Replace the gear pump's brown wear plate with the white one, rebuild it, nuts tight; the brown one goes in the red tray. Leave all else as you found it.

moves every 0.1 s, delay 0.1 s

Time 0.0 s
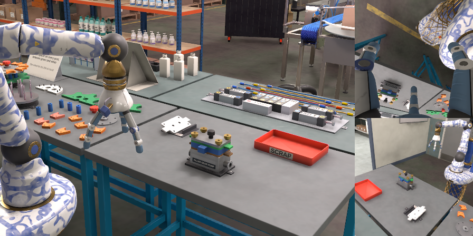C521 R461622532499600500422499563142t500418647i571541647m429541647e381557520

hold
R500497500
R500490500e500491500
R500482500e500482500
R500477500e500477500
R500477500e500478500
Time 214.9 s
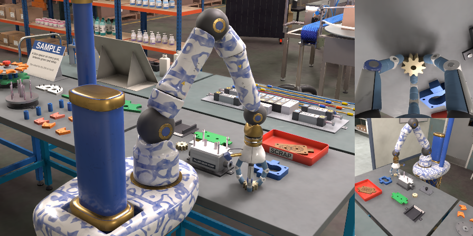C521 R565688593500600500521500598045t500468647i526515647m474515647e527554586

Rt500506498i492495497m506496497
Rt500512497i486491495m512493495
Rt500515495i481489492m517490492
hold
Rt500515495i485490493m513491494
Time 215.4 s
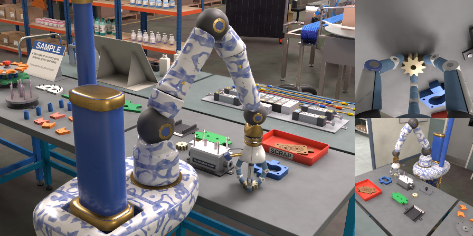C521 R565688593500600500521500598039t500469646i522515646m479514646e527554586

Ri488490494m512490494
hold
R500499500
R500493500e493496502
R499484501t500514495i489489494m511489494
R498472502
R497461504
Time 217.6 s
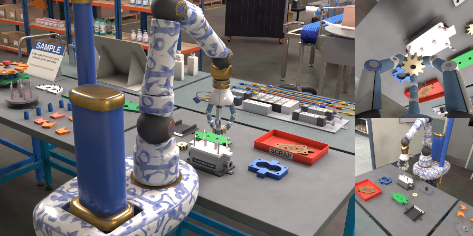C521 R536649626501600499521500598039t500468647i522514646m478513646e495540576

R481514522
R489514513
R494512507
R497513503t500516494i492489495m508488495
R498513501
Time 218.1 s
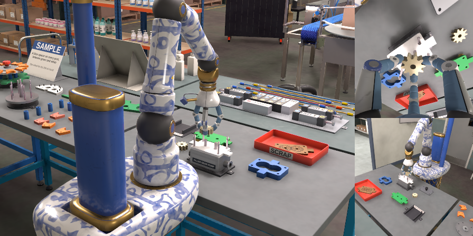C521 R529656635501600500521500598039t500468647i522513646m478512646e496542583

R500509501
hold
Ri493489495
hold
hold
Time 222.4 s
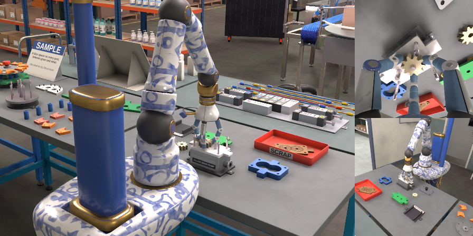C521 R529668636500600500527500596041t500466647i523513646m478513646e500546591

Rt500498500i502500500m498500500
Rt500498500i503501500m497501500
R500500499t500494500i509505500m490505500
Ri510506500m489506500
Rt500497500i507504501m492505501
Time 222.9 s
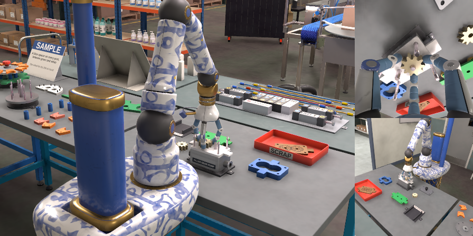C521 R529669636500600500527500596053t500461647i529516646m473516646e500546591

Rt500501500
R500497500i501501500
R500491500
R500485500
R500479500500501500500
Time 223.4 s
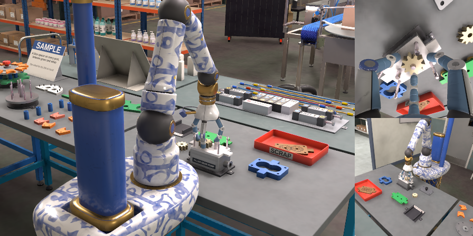C521 R529666636500600500527500596062t500461647i534519646m467520647e499544589

R499476501500504500500
R498473504500510500500
R497474506500514500500
R496481507500513500500
R494488509500511500500
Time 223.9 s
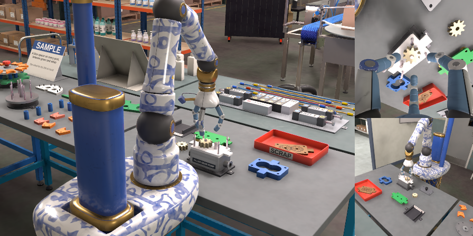C521 R528653638500600500541499591062t500461647i534519646m467520647e495542582

R491491515500512500500
R486493523500514500500
R479499533500518501500
R475506540500520501500
R474512541500519500500
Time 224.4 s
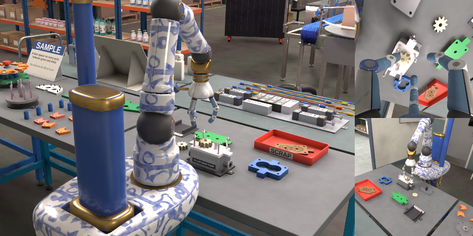C521 R521651650500600500564500577062t500461647i534519646m467520647e494544590

R477516535501516500500
R483516525501511500500
R489515517501508500500
R493513512501506500500
R494516511501506500500
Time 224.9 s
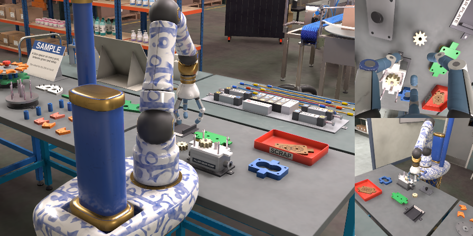C521 R512658664501600500580500560062t500461647i534519646m467520647e492550602

R492525512501508500500
R491536513500510500500
R493542511500512501500
R496539507501511500500
R499529503501508500500
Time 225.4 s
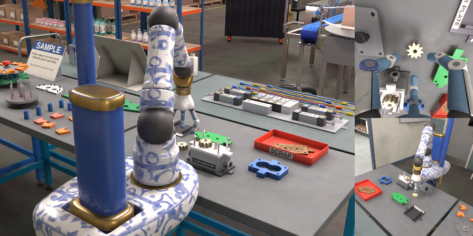C521 R508675670500600499589500545062t500461647i534519646m467520647e491558615

R499517500501505500500
R500508500
hold
hold
R500505500500500500500
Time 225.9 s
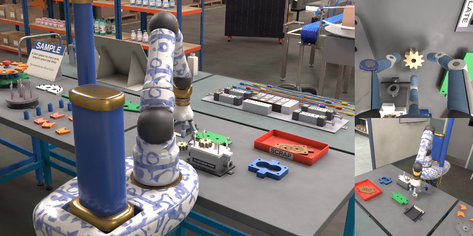C521 R508681671500600500592500539062t500461647i534519646m467520647e491561617

R500511500500501500500
R499514500500502500500
R499513500
R500508500
hold
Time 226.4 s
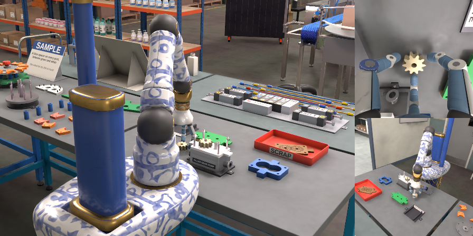C521 R508687671500600500593500538062t500461647i534519646m467520647e491564620

hold
Rt500503500i498499500m502498500
Rt500505500i496498500m504497500
Rt500505500m504497500
Rt500505500i496498500m505497500
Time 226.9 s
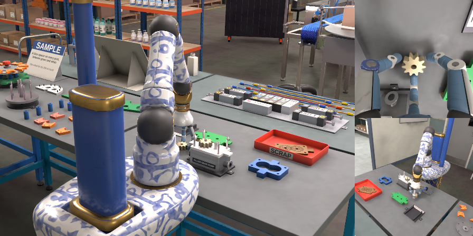C521 R508687671500600500593500538055t500465647i531518646m470517647e491564620

Rt500505500i496498500m505497500
Rt500505500i496498500m505497500
Rt500505500i496498500m505497500
Rt500503500i496498500m505497500
Rt500505498i495497498m506497497
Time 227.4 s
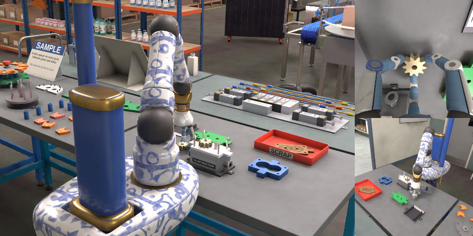C521 R508687671500600500593500538045t500470647i528516647m474515647e491564620

Rt500509496i488493495m512493494
Rt500514495i483490493m517490492
Rt500513495m516491493
hold
Rt500510496m514497495
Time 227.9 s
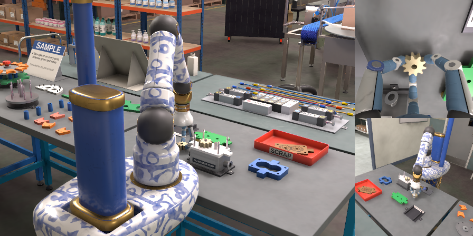C521 R508687671500600500593500538039t500474646i527516646m477510645e491564620

Ri484489493m515497495
R500498500m515498495
R500492499
R500483499500501500500
R502469498
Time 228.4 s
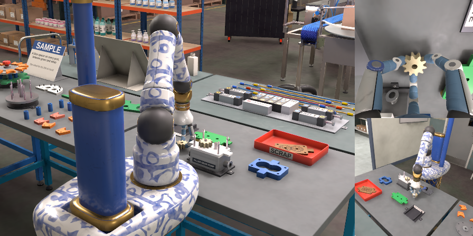C521 R508684671500600500593500537039t500474645i528516646m478512645e491562619

R503457496
R507451490499501500500
R510451486m514498495
R512460485500501500500
R511471485500501500500
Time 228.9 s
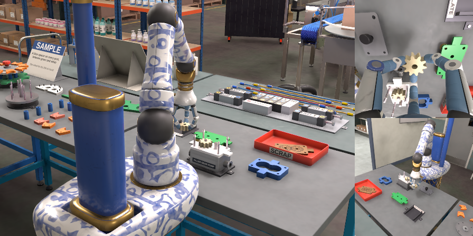C521 R512661666500600501593500536039t500474645i528516646m478512645e491550604

R509481487
R509487489t500509497i482490493m515499495
R513486482499501500500
R520482473
R527483464
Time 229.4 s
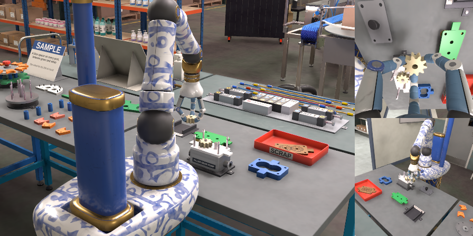C521 R518652656500600500594500534040t500475645i529516646m479513645e492545593

R531488458499501500500
R532494456499502500500
R532500456
R527508463
R521514472t501507497i481490492m513498495
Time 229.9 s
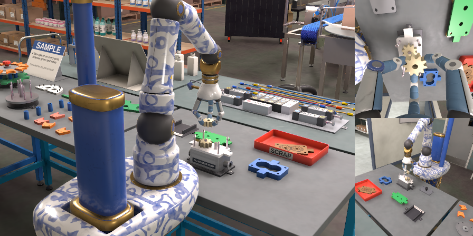C521 R534650634500600500594500533040t500475645i529516646m479513645e495541580

R513515483499501499500
R507514491
R503514496
R501514497500500500500
R501509499
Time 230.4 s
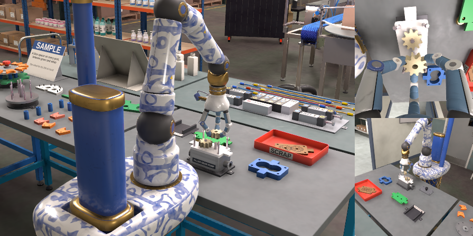C521 R537658629500600500595500532040t500475645i529516646m479513645e497542583

hold
R500500500t501507498i480491492m513499496
hold
R500500500
hold
R500500500500499500500
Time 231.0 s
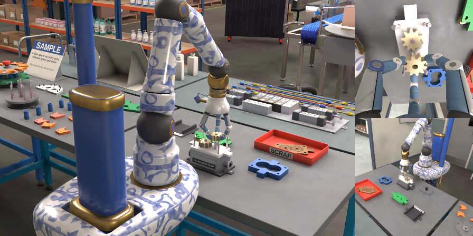C521 R538659629500600500595500532040t500475645i528517646m478513646e497543584

R500501499500498500500
R500501499500498500500
R500500499500498500500
R500500499500498500500
R500500499500498500500
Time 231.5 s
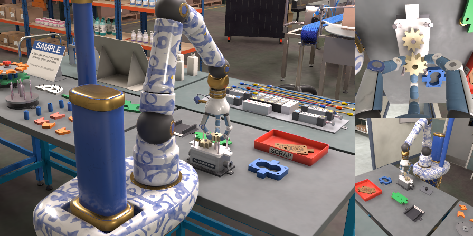C521 R538659629500600500594500535040t500475645i528517646m478513646e497543584

R500501500500498500500
R500501500500498500500
R500501499500498500500
R500501499
R500502500500499500500
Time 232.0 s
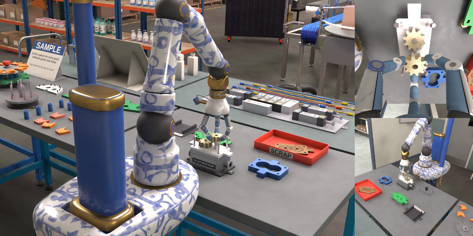C521 R538660628500600500592500538040t500475645i528517646m478513646e498543584

R499504500
R500505500
R500506500
R500506500
R500505500t501506498
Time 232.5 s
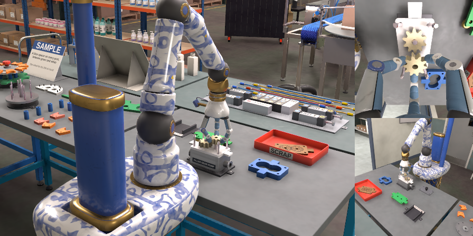C521 R537663628500600500592500539040t500475645i528517646m478513646e498543586

R500505500
R500505500
R500506500
R500506500
R500505500
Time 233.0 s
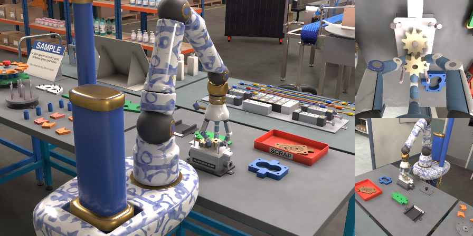C521 R537666628500600500592500539040t500475645i528517646m478513646e499544588

R500505500
R500506499
R500506500
R500505500
R500505500
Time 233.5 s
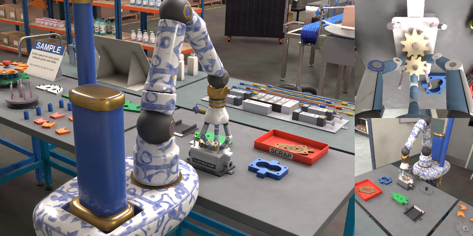C521 R537668628500600500592500539040t500475645i528517646m478513646e500545590

R500506499
R500499500
R500499500
hold
hold
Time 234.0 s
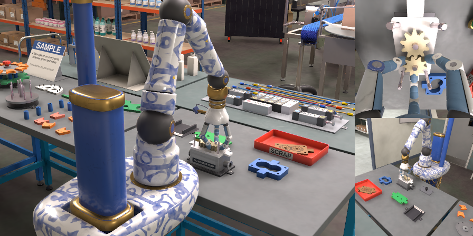C521 R537669628500600500592500539040t500475645i528517646m478513646e500545590

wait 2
Rt501504498i486493495m509498497
Rt500501499i496498499m503500499
Rt500499500i501500500m500501500
Rt500499500i501501500m499501500
Rt500498500i501501500m498502500
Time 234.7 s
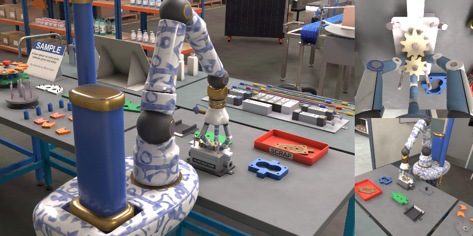C521 R537669628500600500592500539042t500474645i530518646m477513646e500545590

Rt500497500i501501500m498502500
Rt500491500i505503500m492505500
Rt500490501i507504501m491505501
Ri506503501
Rt500496501i502501501
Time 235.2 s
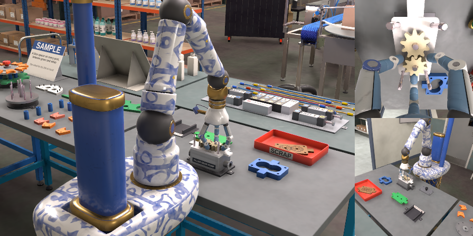C521 R537669628500600500592500539059t500464646i535521646m470518646e500545590

R500498500i499499500
R500492500t500499500i497498500
R500486500t500496500i501500500m496502500
R501479500t500490500i506503500m491505500
R502475500t500485500i511506500m487507500
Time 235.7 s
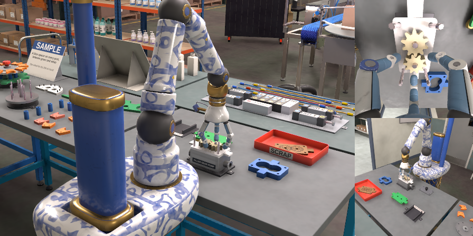C521 R537665628500600500592500539064t500460647i535521647m466520647e499543586

R505477499t500483500i515508500m485509500
R508481499t500482500i516509500m484509500
R511485499t500482500i517510500m483510500
R516488498t500487500
R529490496
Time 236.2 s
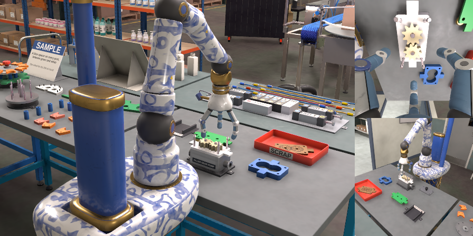C521 R541654628500600500592500539115t500434647i557533647m443533647e498542581

R541493495
R549498494
R552504493
R553511494500501500500
R550516494
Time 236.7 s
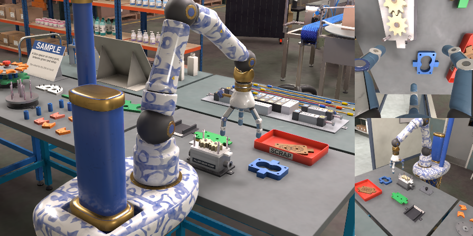C521 R564653625500600500592500539125t500430647i561535647m439535647e509547590

R542520494
R532522495
R520518497
R512514499
R511517498
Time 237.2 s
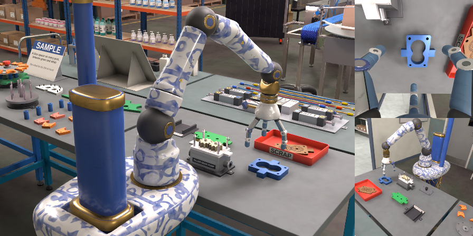C521 R582662622499600500592501538125t500430647i561535647m439535647e521555596

R512524498
R511533499
R508537499
R505530499
R502519499
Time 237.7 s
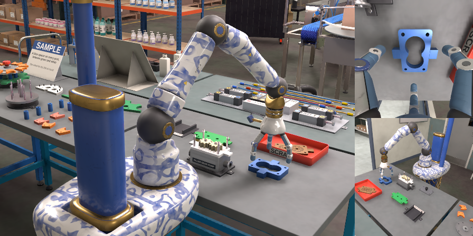C521 R587678621499600500593501538125t500430647i561535647m439535647e530563601

R500509500
R500503500
hold
hold
R500505500500501500500
R500511500
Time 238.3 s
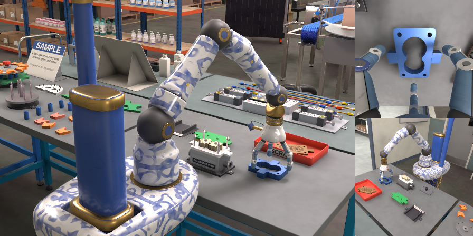C521 R587681621500600500593500538125t500430647i561535647m439535647e531565602

R500515500
R500514500
R500508500
hold
hold
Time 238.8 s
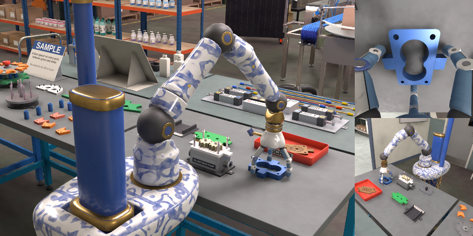C521 R587687621500600500593500537125t500430647i561535647m439535647e534567603

Rt500505500i499499500m501499500
Rt500507500i497498500m503498500
Rt500506500
Ri497498500m503498500
Ri497498500m503498500
Ri497498500m503498500
Rt500501500i496498500m503498500
Rt500502500m504498500
Rt500503500i496498500
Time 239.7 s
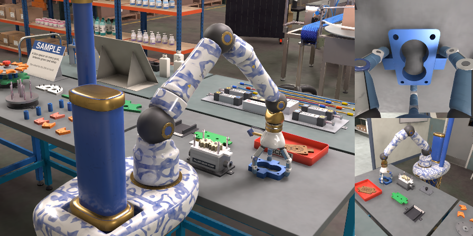C521 R587687621500600500593500537109t500438647i554531647m445531647e534567603

Ri496498500m500501500
Rt500503500m499501500
Ri496498500
Rt500503500i496498500
Ri496498500
Rt500503500i496498500
Ri501500500
Rt500502500
Rt500502500
Rt500502500
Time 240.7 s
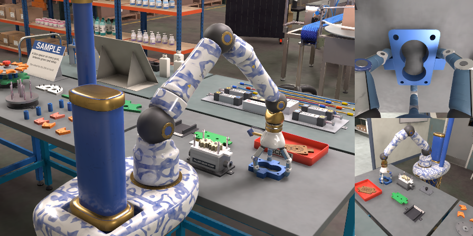C521 R587687622500600500593500537102t500444647i550528647m444532647e534567603

Rt500502500
Rt500503500i492496500m507496501
Rt500517498i475486496m525485499
Rt500530495i460478489m542476493
Rt500533493i458477486m546474489
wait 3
R500492500m545474489
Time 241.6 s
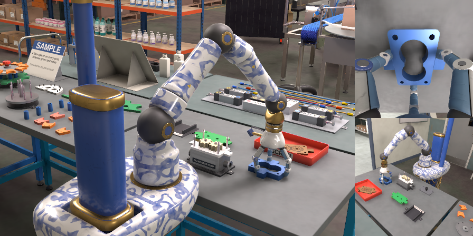C521 R587687621500600500593500537094t500448646i545525647m447530647e534567603

R499483501
R497469501500500499500
R494456501
R489449502
R484449503
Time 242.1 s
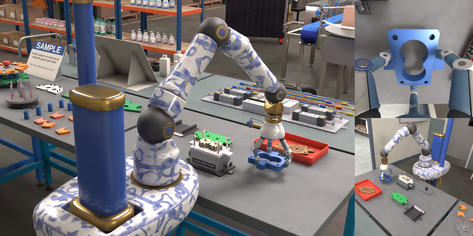C521 R586673622501600500593499537094t500448646i545525647m447530647e525558599

R481456503
R481466504
R485478503
R487486503
R482486503
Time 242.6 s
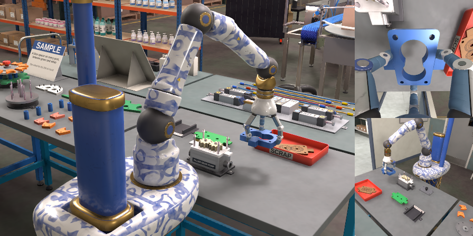C521 R577656624501600500593499537094t500448646i545525647m447530647e514550593

R473482505
R461481507
R453484508
R448488509
R447491510
